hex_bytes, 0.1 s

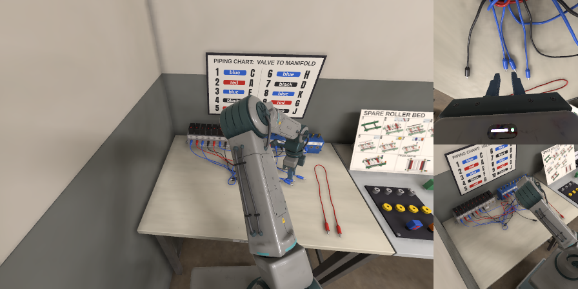R 336 640 518, 16 98 -12, 59 0 81, 25. Base. Camera 707, 0 66 75, 100 0 0

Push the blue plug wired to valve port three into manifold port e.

7DB7F48A17ED8037E9D12800800800
